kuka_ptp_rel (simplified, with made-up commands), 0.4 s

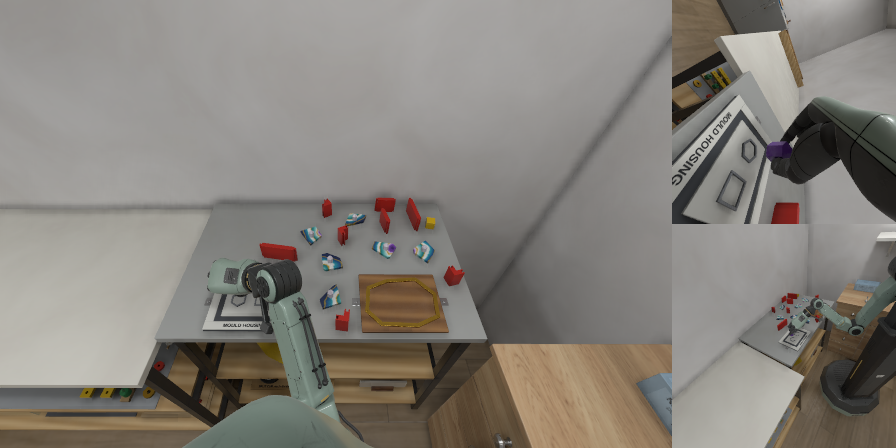R joints -78 11 120 29 -81 -65, 94 567 82, 19 53 -83, -80 58 19, 12, tips 20 35 148, 20 79 150, 8 54 75, -14 52 67. Torso joints 595. Base. Head 56 45. Camera 75 67 728, 40 59 -71, 83 -56 0

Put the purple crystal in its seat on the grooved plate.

PTP_REL {A1 -0.50, A2 -2.77, A3 -1.14, A4 0.87, A5 3.37, A6 -2.57}
GRIP(0.0)
